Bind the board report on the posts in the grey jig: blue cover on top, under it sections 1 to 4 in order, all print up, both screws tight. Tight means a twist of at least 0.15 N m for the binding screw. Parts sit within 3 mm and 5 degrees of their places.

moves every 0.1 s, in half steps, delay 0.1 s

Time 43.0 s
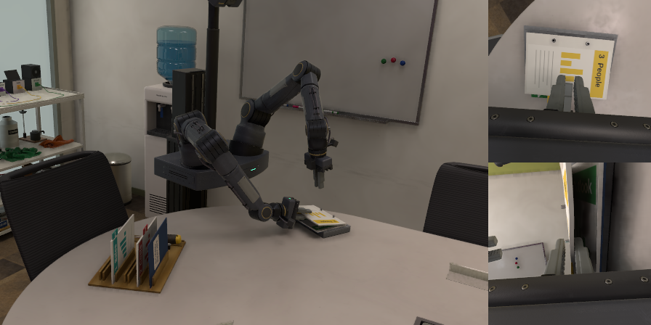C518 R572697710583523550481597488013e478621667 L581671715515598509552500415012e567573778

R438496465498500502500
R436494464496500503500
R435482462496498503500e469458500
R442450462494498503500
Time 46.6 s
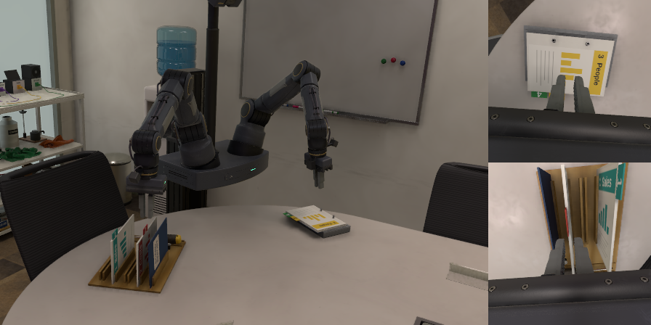C518 R436663610500600500401500512013e448573681 L581671715515598509552500415012e567573778

R500534502
R500546502500500500500
R500546502
R501548504
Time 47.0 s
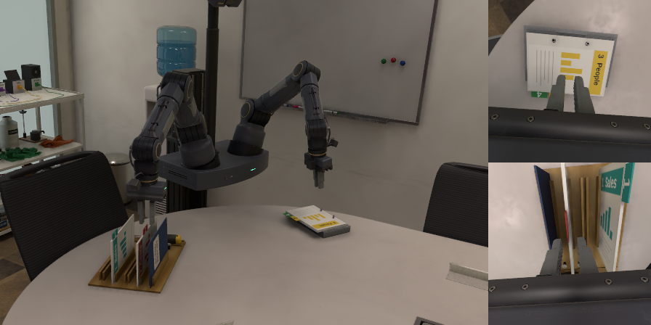C518 R436668610500600500401500511021e448576679 L581671715515598509552500415012e567573778

R501548504
R501548504
R500548502
R498544502
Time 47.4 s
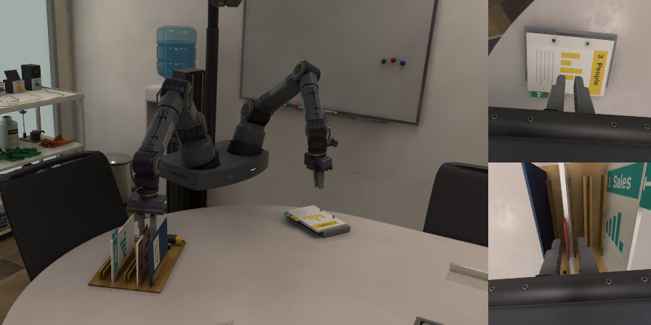C518 R436680610500600500401500511022e448580676 L581671715515598509552500415012e567573778

R500534502
R500518502
hold
hold
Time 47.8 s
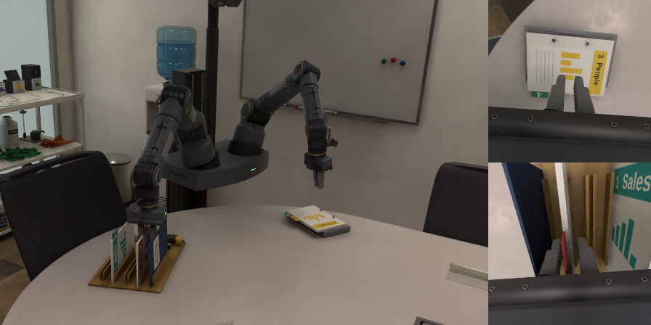C518 R436688610500600500401500511022e448585674 L581671715515598509552500415012e567573778

hold
hold
R500498502500500500478
hold
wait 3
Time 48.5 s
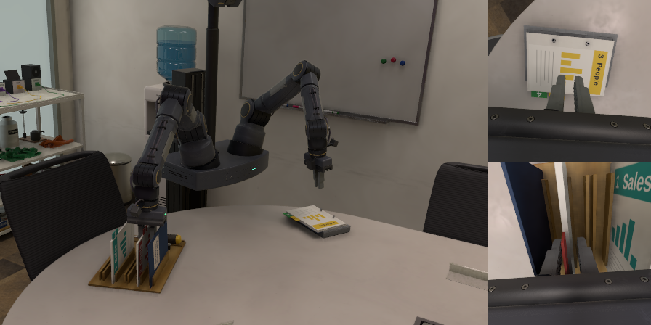C518 R436689610500600500401500511013e448585673 L581671715515598509552500415012e567573778

hold
hold
hold
R501474504
R501446504
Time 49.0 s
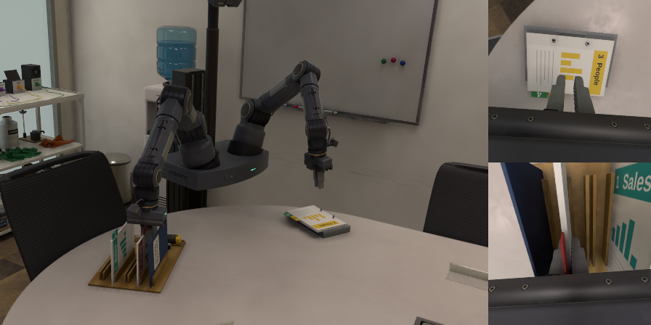C518 R436688610500600500401500511005e448585673 L581671715515598509552500415012e567573778

R498412502
R498392502
R498376502
R503370504
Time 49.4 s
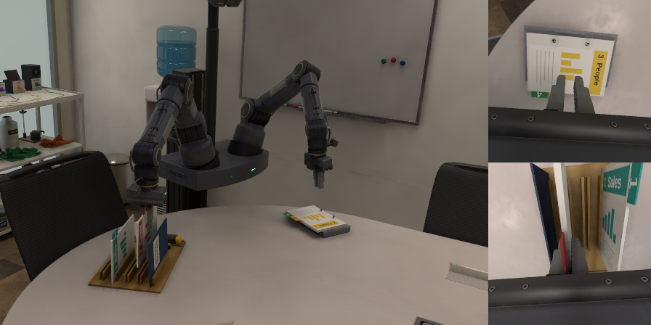C518 R436669610500600500401500511005e448576679 L581671715515598509552500415012e567573778

R507378507502500498500
R520396517503496493500
R548442537509488482500
R579490560512482469500
